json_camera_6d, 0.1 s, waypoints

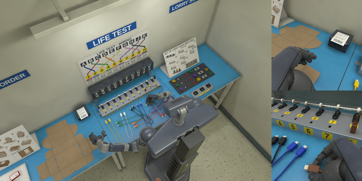R 121 130 2101, -45 78 44, -65 -62 44, 4, tips 15 32 125, 16 60 126, 7 44 66, -10 40 59, -21 40 53. L -316 375 1770, 13 -12 98, 99 10 -12, 96, tips 15 12 123, 21 -106 124, 4 -106 125, -13 -107 122, -28 -104 102. Base. Camera 1855, -5 -54 -84
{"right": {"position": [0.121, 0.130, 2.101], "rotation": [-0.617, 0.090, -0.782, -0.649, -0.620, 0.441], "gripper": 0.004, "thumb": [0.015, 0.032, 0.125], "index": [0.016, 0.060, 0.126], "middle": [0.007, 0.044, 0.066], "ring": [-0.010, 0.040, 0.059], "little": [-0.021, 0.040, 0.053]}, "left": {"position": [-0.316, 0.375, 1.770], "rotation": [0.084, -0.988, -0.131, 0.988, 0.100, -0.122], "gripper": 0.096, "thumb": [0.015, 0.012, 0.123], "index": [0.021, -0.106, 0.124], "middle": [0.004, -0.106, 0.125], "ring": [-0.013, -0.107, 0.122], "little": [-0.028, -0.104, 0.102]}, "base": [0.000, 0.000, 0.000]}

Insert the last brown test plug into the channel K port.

{"right": {"position": [0.123, 0.097, 2.054], "rotation": [-0.616, 0.090, -0.782, -0.649, -0.621, 0.440], "gripper": 0.000, "thumb": [0.016, 0.040, 0.122], "index": [0.017, 0.052, 0.123], "middle": [0.007, 0.045, 0.064], "ring": [-0.010, 0.041, 0.057], "little": [-0.021, 0.040, 0.053]}, "left": {"position": [-0.316, 0.375, 1.770], "rotation": [0.090, -0.988, -0.129, 0.987, 0.105, -0.120], "gripper": 0.096, "thumb": [0.015, 0.012, 0.123], "index": [0.021, -0.106, 0.124], "middle": [0.004, -0.106, 0.125], "ring": [-0.013, -0.107, 0.122], "little": [-0.028, -0.104, 0.102]}, "base": [0.000, 0.000, 0.000]}
